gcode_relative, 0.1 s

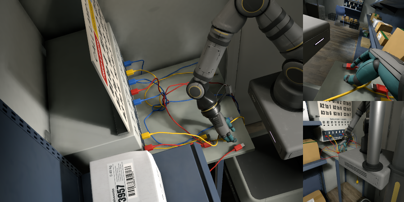R 288 59 882, -49 10 -87, 20 98 0, 14, tips 13 21 104, 13 58 105, 6 36 62. Base. Camera 509 484 1883, 2 -55 -84, -96 23 -17

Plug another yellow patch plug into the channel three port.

G91 G1 X3.3 Y-1.0 Z-5.4
